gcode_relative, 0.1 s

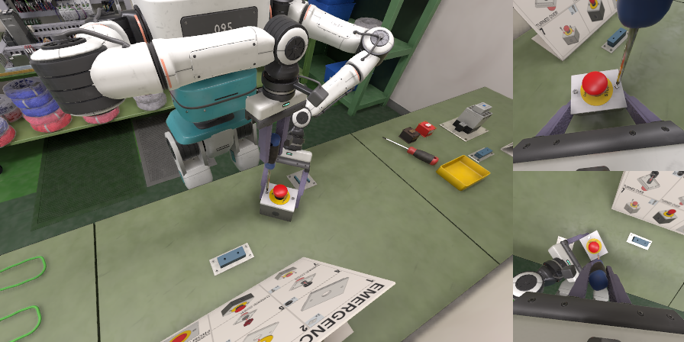R 407 -16 236, 0 -1 -100, 10 -99 1, 35. L 429 20 31, 40 -44 -81, -74 -67 0, 101. Base. Camera 723 -274 638, -54 37 -76, 53 84 3

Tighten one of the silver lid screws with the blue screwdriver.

T1 G91 G1 X0.4 Y-0.2 Z0.0 A0.0 B0.0 C11.7 S0.0
T2 G91 G1 X0.0 Y0.0 Z0.0 A0.0 B0.0 C0.0 S91.2
